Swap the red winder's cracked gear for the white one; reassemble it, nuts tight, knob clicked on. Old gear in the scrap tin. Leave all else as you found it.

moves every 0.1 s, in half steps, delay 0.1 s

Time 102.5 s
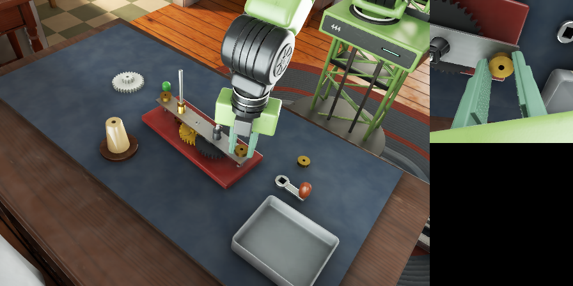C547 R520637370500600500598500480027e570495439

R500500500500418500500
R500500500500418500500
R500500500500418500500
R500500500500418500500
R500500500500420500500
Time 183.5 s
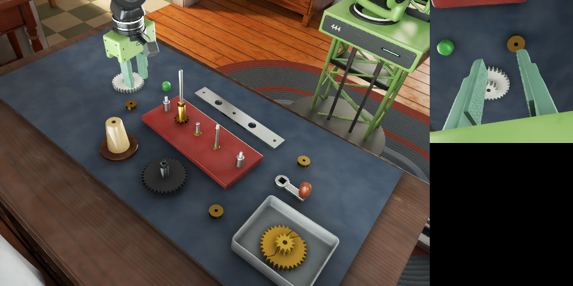C547 R457634425500600500445500417037e535499471

R456512585500496500500
R463518572500496500500
R476526546
R490530520
R497520504
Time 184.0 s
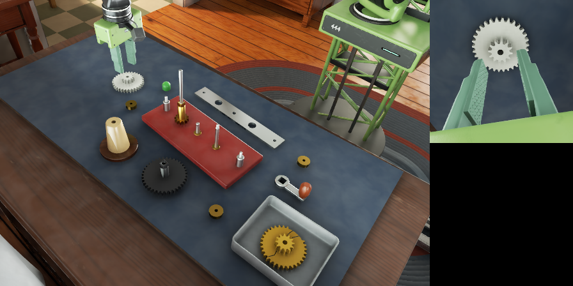C547 R448639443500600500447500415037e527500483

R500506502
R500500500
hold
hold
hold
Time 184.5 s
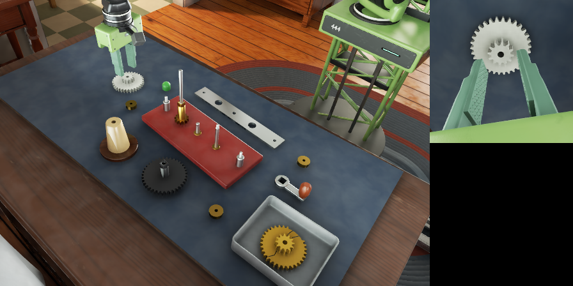C547 R448641443500600500447500415037e526502483

R500518500
R500536500
R500540500
R502532502
R500518500
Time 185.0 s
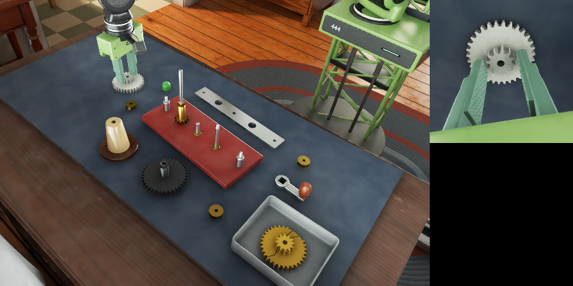C547 R448647443500600500447500415037e524505481

R500508500
hold
R500500500500500500463
R500500500
hold
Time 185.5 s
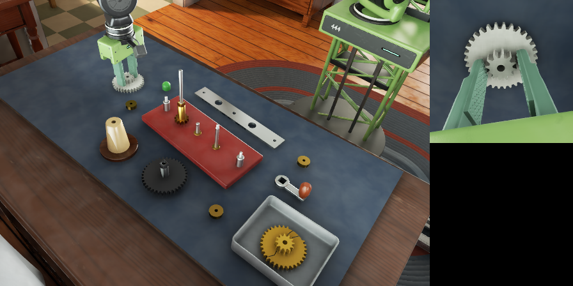C547 R448649443500600500447500415035e523506481

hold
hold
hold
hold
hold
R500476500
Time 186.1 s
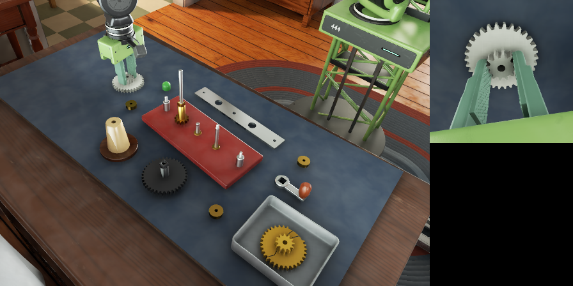C547 R448649443500600500447500415028e523506481

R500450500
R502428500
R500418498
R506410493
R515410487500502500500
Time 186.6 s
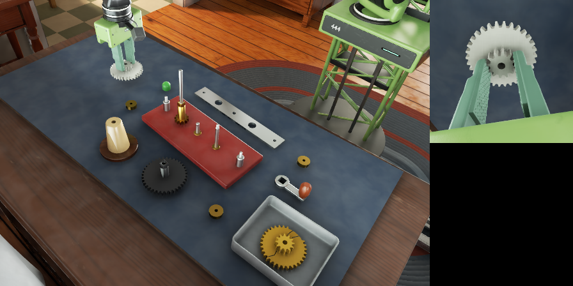C547 R448635443500600500447500415029e528499484

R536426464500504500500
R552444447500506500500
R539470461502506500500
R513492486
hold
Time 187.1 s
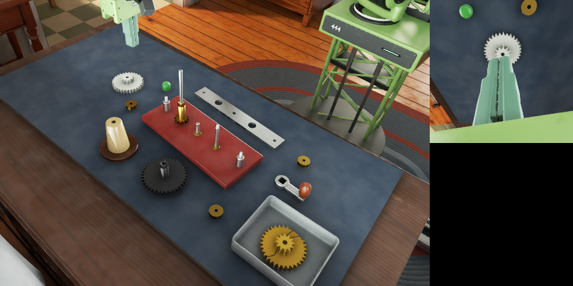C547 R457617434499600500444500417000e540489482

hold
R494516507500498500537
R485536513
R478558520500498500500
R472568525500496500500
